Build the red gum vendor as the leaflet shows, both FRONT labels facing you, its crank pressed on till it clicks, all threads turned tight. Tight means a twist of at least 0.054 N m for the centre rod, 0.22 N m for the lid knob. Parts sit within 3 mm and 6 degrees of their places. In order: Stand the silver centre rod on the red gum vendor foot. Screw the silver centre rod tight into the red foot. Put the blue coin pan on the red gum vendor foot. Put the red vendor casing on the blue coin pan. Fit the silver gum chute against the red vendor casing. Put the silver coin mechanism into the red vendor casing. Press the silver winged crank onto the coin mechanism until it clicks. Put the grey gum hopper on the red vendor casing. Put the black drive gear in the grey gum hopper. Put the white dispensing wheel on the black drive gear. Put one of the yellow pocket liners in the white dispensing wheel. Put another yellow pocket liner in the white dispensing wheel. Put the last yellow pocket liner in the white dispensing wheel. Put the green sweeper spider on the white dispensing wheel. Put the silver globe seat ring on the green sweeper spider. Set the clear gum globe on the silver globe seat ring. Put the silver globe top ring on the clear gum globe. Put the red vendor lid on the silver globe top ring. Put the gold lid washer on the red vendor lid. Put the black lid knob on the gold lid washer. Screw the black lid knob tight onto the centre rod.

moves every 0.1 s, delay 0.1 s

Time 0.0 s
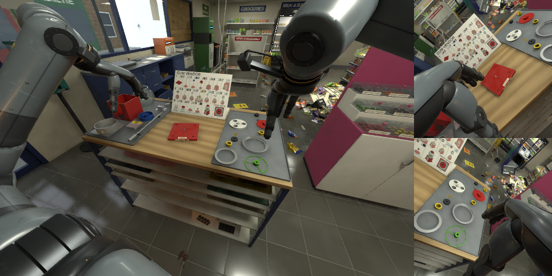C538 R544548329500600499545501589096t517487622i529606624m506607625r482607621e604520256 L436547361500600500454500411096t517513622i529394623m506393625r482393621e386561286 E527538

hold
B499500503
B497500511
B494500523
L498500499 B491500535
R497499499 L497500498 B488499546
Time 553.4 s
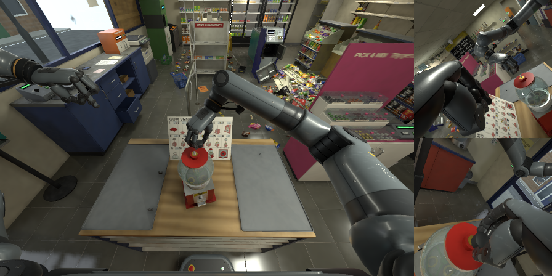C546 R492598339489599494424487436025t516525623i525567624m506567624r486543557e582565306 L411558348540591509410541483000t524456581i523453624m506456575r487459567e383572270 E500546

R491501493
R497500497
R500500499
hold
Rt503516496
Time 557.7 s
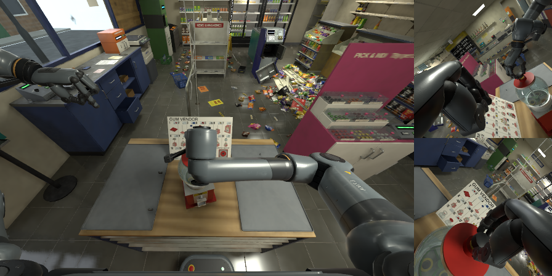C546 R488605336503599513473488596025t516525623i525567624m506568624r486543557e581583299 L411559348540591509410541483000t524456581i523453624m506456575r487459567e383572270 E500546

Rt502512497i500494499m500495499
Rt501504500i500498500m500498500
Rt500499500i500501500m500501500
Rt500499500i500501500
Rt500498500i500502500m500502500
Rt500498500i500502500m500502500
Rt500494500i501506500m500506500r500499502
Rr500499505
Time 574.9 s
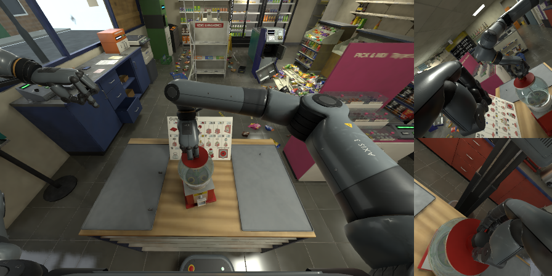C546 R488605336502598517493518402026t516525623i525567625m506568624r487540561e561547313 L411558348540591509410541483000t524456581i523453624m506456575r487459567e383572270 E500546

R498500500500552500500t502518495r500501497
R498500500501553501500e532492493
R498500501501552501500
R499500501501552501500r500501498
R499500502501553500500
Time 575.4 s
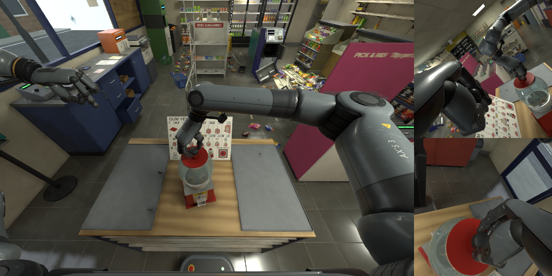C546 R488604336516598508414518453026t516525623i525567625m506567624r487541558e577544309 L411558348540591509410541483000t524456581i523453624m506456575r487459567e383572270 E500546

R499500502501552500500e520481490
R499500502501552500500
R499500502501551500500
R500500503501551501500
R500500503501551501500
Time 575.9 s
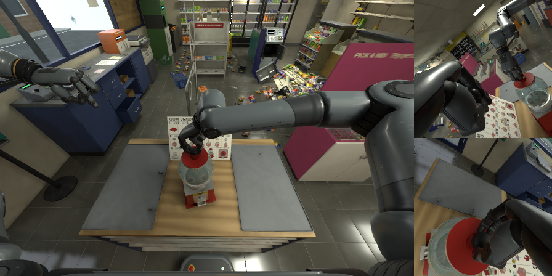C546 R487605336516598492413518545026t516525623i525567625m506567624r486542557e586537305 L411558348540591509410541483000t524456581i523453624m506456575r487459567e383572270 E500546

R500500503501552500500e489499505
R501500503501552500500
R501500502501552500500e477500509
R501500502500553500500
R502499502500553500500e471498509
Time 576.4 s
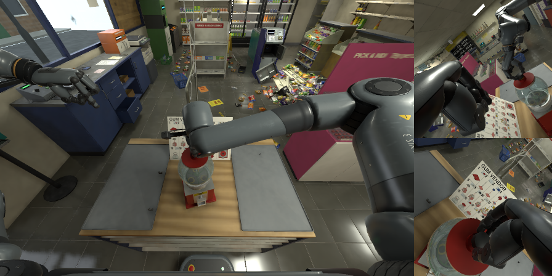C546 R487605336501598483490517598026t516525623i525567625m506567624r486542557e581537308 L411559348540591509410541483000t524456581i523453624m506456575r487459567e383572270 E500546

R502499501500552500500
R502499501500547499500
R502499501500540499500
R501499500500526499500
hold
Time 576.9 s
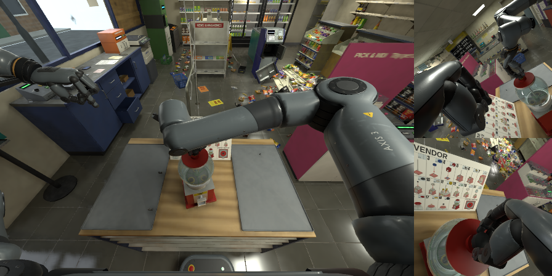C546 R488605337488599488568517572026t516525623i525566625m506567624r486542557e567538311 L411558348540591509410541483000t524456581i523453624m506456575r487459567e383572270 E500546

hold
Rt503516496i500493498m500493498r500501500
Rt501507499i500497499m500497499
Rt500499500i500501500m500501500r500499500
Rt500499500i500501500r500499500
Rt500499500i500502500m500502500
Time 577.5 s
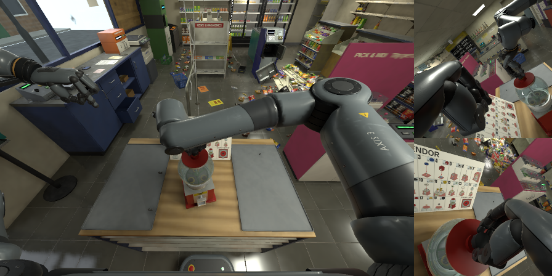C546 R488605337488599488570517569029t515523624i525567625m506569624r486542557e565539312 L411558348540591509410541483000t524456581i523453624m506456575r487459567e383572270 E500546

Rt500499500i500502500m500502500
Rt500496500i500505500m500505500
Rt501494500i501507500m500505500r500499505
Rm500504500r500498506
Rt501499500r500498506
Rm500501500r500500506
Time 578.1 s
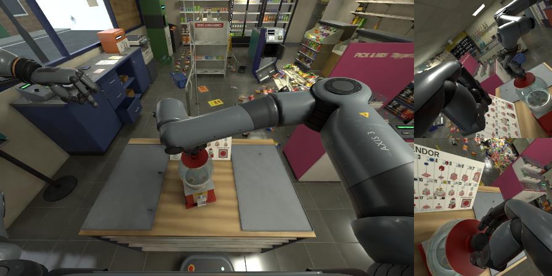C546 R488605337488599488570517569042t516517624i526575625m506575624r487540561e565538312 L411558348540591509410541483000t524456581i523453624m506456575r487459567e383572270 E500546

R500500500500488500500r500500504e506496499
R499500500500472500500
R499500500499460500500r500500501
R500501499499452500500e528497493
R500500499499448501500
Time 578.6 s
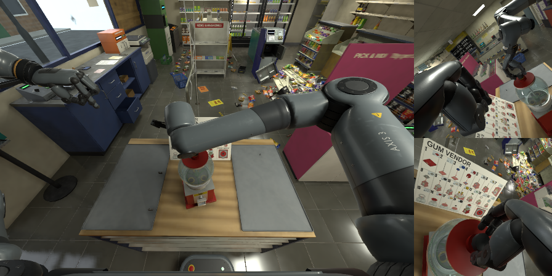C546 R487605337495598483532518593041t516518624i526576625m506575625r487540566e570538311 L411559348540591509410541483000t524456581i523453624m506456575r487459567e383572270 E500546

R499500500499447501500e529499490
R499500499500448500500
R499500499500447500500
R499500499499448501500e517497492
R499499499498450501500
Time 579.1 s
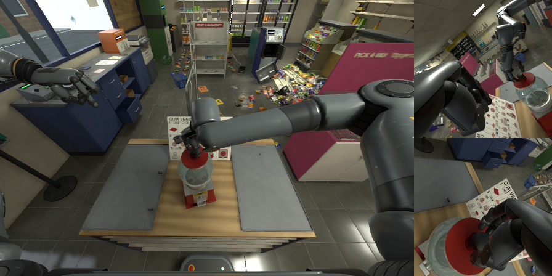C546 R487605336512598487438518576041t516518624i526576625m506575625r487540566e584537306 L411558348540591509410541483000t524456581i523453624m506456575r487459567e383572270 E500546

R500499498499450500500
R500499498499450500500
R500500499499449501500
R499500499498448501500
R500499498498447500500
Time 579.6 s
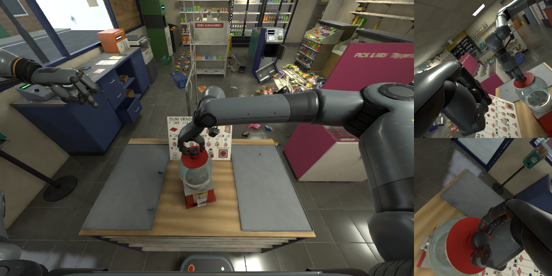C546 R488605336518598502402518493041t516518624i526576625m506575625r487540566e585538306 L411558348540591509410541483000t524456581i523453624m506456575r487459567e383572270 E500546

R501499498499447499500
R501500498499448500500e471510510
R500499498499448500500
R501499499499448499500
R502499500499447499500e466502507
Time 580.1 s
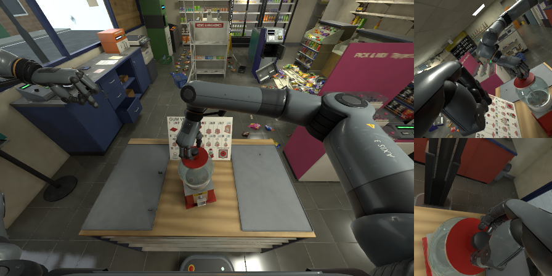C546 R488605336507598516454517413041t516518624i526576625m506575625r487540566e572546311 L411559348540591509410541483000t524456581i523453624m506456575r487459567e383572270 E500546

R501499500500451499500
R501499500500458499500t500501500i500499500
R501500499500472499500t500505500i500495500m500495500
R501499499500488499500
Rt500505500i500495500m500495500
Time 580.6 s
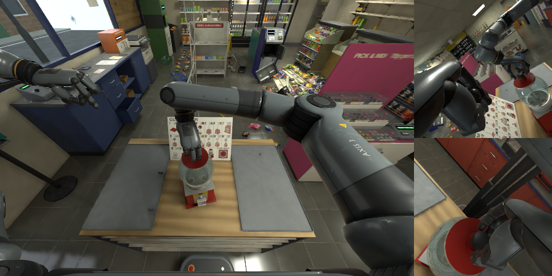C546 R488606336495598517524517404036t516520624i526573625m506573625r487540566e559548313 L411559348540591509410541483000t524456581i523453624m506456575r487459567e383572270 E500546

R501500500t500504500i500495500m500495500
Rt500504500i500495500m500495500
Rt501499500i500497500m500495500
Rt501505499i500498499m500499499
Rt502513497i500495498m500496498r500500498
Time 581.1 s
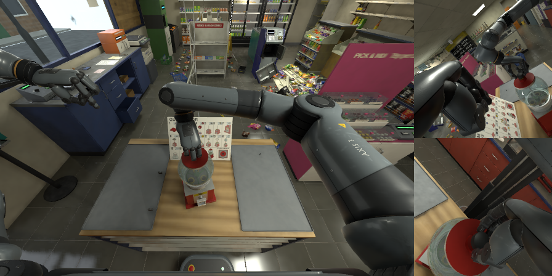C546 R488606336496599517524517404029t516522624i525568625m506567625r487540566e558548313 L411559348540591509410541483000t524456581i523453624m506456575r487459567e383572270 E500546

Rt502520495i499492498m500494497r500500497
Ri499491498m500492497
R500500500500510500500t501518495i499490498r500500497e503497500
R500500499501525500500m500492497r500500497
R499500499501538500500
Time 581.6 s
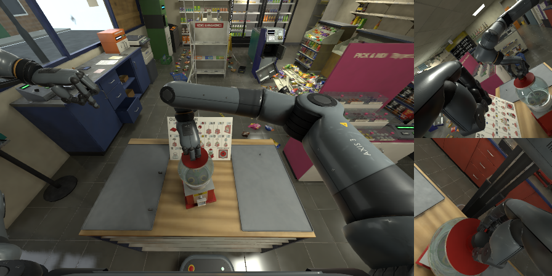C546 R488605336498599517513517402026t516525623i525568625m506568624r487540563e559547313 L411559348540591509410541483000t524456581i523453624m506456575r487459567e383572270 E500546

R499500500500547500500t503518496r500500497e524498497
R499500500500551501500
R498500500501552501500
R498501500501553500500t503518495r500501498e531491492
R499501501501552500500
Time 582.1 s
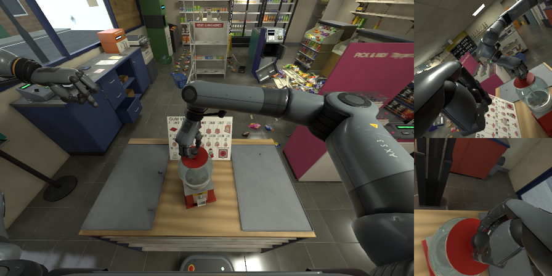C546 R488605336513598512430518431026t516525624i525568625m506567624r487540559e572546311 L411558348540591509410541483000t524456581i523453624m506456575r487459567e383572270 E500546

R499501502501552500500
R499501502501552501500m500492498r500501499e523482489
R499501502501551501500
R499501502501550500500
R500501503501549500500
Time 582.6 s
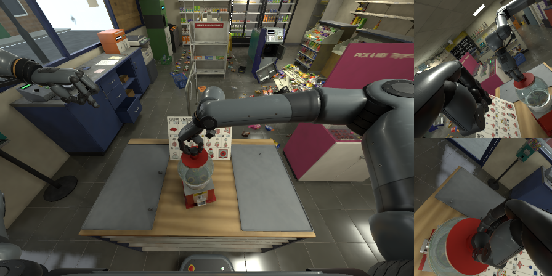C546 R487605336517598496404518520026t516525623i525567625m506567624r487542557e585537306 L411558348540591509410541483000t524456581i523453624m506456575r487459567e383572270 E500546

R500500503501550500500
R500500502501551500500
R500500503501551500500e487499506
R501500503501553500500
R501500502501554500500e476498509
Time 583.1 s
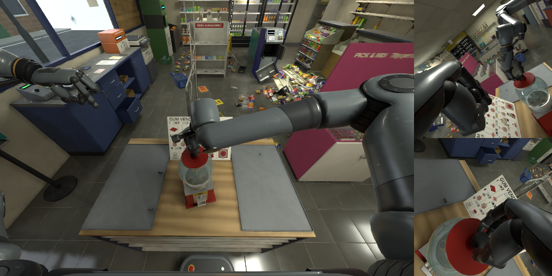C546 R487605336507598484461518590026t516524623i525567624m506567624r487542557e584535306 L411558348540591509410541483000t524456581i523453624m506456575r487459567e383572270 E500546

R501500502501553500500
R501500502500553500500
R502499501500551500500e469501508
R502500501500544499500
R501500501500533499500
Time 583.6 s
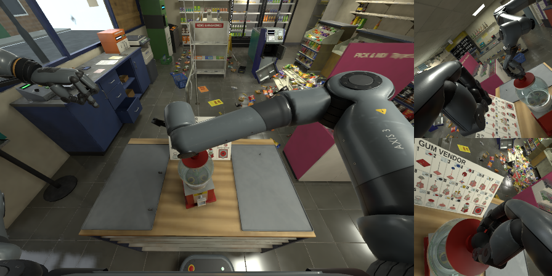C546 R488605337490598486553517583026t515524623i525567625m506567624r487542557e570535310 L411558348540591509410541483000t524456581i523453624m506456575r487459567e383572270 E500546

R501499500499517499500
Rt505519495i499492498r500501499
hold
R500499501500500500500
Rt502512498i500495499m500496499
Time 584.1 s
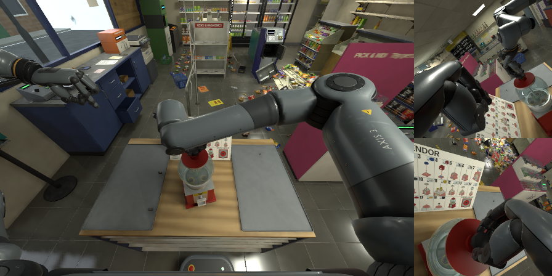C546 R488605337488599488570517569026t516524623i525567625m506567624r486543556e564536311 L411559348540591509410541483000t524456581i523453624m506456575r487459567e383572270 E500546

Rt500502500i500499500m500499500
R500500501t499499500i500501500m500501500r500499501
Rt500499500i500501500m500502500
Rt500499500i500502500m500502500
Rt500498500i500503500m500503500
Rt501495500i501507500m500506500r500499503
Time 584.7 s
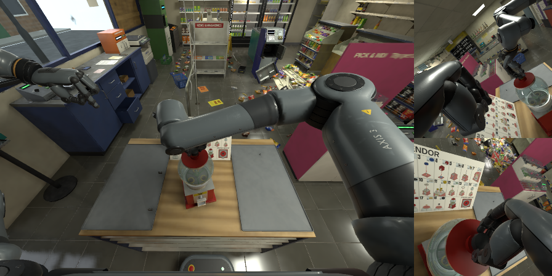C546 R488605337488599488570517569031t515521624i525568625m506569625r487542557e564536311 L411559348540591509410541483000t524456581i523453624m506456575r487459567e383572270 E500546

Rm500506500r500499505
Rt501497500r500498506
Rt501500500r500499506
hold
Rr500500503
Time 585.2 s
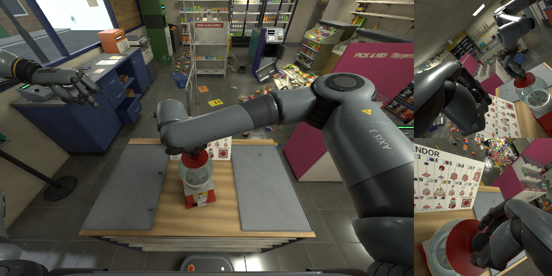C546 R488605337488599488570517569042t516517624i526575625m506575625r487540563e564536311 L411559348540591509410541483000t524456581i523453624m506456575r487459567e383572270 E500546

R500500500500494500500
R500500500500480500500
R499500500499466500500e519495496
R499500500499456500500
R500499500500450500500
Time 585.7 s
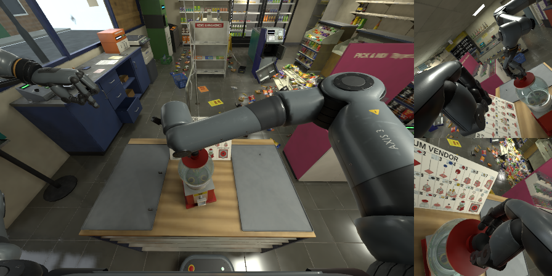C546 R488606337492598484548518586041t517518624i526575625m506576625r487540566e569535311 L411559348540591509410541483000t524456581i523453624m506456575r487459567e383572270 E500546

R500500499499447500500e530499491
R499500499499447501500
R499500499499447501500e525499490
R499500499499447500500
R499500499499449501500
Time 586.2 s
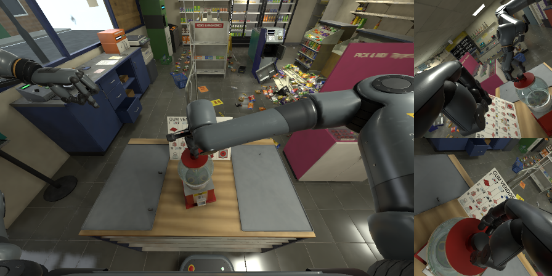C546 R487605336509598484455518587041t517518624i526575625m506576625r487540566e583535306 L411558348540591509410541483000t524456581i523453624m506456575r487459567e383572270 E500546

R499500498499450501500
R500499499499451501500
R500499499499452501500
R500499498499450500500
R500500498499450500500e483513509
